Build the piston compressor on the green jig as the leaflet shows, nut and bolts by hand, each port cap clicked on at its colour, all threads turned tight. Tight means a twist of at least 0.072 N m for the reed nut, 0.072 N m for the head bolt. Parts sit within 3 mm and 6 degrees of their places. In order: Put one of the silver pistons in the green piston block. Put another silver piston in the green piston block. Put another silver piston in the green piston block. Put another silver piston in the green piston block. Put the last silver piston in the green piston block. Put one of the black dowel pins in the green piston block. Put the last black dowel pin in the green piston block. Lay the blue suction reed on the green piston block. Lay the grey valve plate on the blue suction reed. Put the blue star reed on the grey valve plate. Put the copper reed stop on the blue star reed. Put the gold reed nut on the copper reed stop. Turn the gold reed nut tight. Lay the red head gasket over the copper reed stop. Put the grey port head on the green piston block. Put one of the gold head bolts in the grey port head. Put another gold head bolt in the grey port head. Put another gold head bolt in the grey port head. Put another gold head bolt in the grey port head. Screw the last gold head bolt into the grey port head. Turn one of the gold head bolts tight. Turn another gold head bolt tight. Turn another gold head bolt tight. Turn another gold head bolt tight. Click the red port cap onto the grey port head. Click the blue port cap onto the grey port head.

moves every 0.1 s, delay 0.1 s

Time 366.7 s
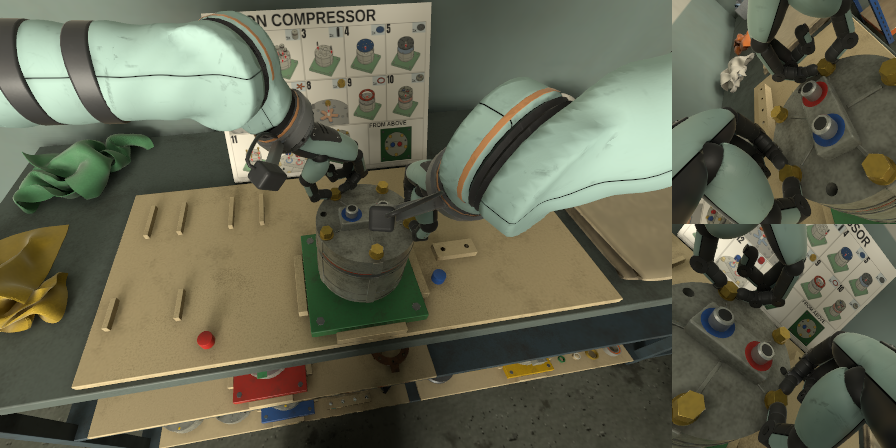C552 R524569311499600500519501598003t514527590i515549591m506537557e588494280 L501569323499600500404499473003t515472590i515451590m506463557e410524292 E499537

R500499498500548499500t502505498i501496498 L502498499500548499500t500495498i500503499
R499499499501532499500t500502499i500499499m500500501 L502498499499532499500t500498499i500501499m500500501
R499499499501510499500t500499500i500501500 L501499499500511499500t500501500i500500499
R500499500500481499500t500498500i500501500 L500499499500482500500t500502500i500498500
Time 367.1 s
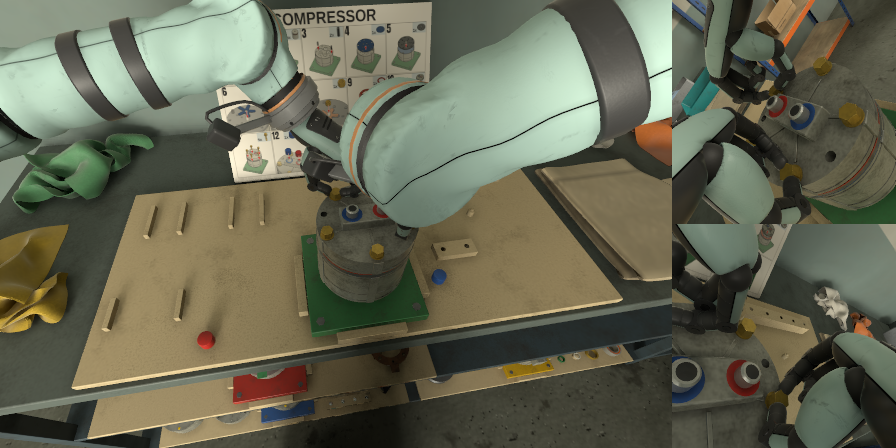C552 R524569311500600500561500579004t513526590i515549591m506536556e573487279 L501569323500600500402500519003t515473590i515450590m506464556e415531296 E499537

R500499500499457500500t500498500i500502500 L500498500500458501500t500502500i500498500
R501499500500448501500t500497500i500502499 L500498499500448500500
R501499500500446501500t501501500i500499500m499500505 L499498498501446500500t499497500i499498501m500500506
R501498499500447500500t501504499i500496499m500500504 L499498498501448500500t499498501
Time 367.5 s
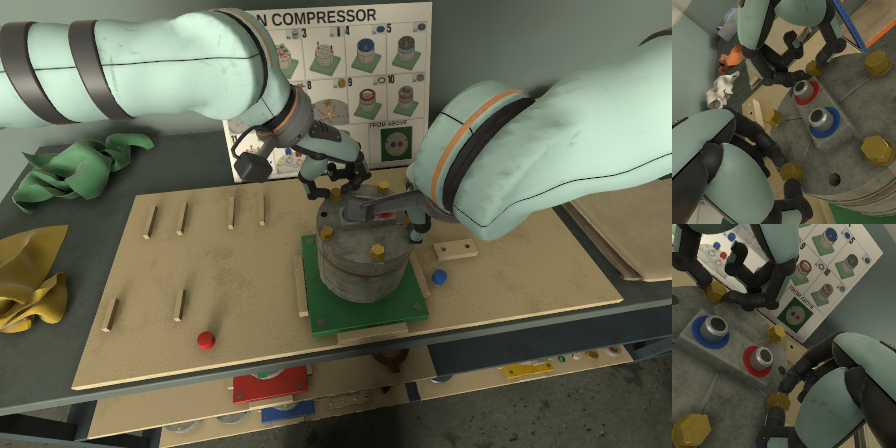C552 R523569311500600499492501600007t514524590i515551591m505536558e596500279 L500569323499600500414499449006t515474590i515448590m506464558e410518291 E499537

R501498500501452501500t501508498i501494498m500501500 L499498499501452499500t500498499i500501500m500500504
R500499501501469501500i501494497m500500497 L500498500501469499500t501495498i501504499m500500499
R500499500500487501500t501506498 L500498500500487500500t501493497i501506498m500500497
R499499500m500500497 L499498500500496501500
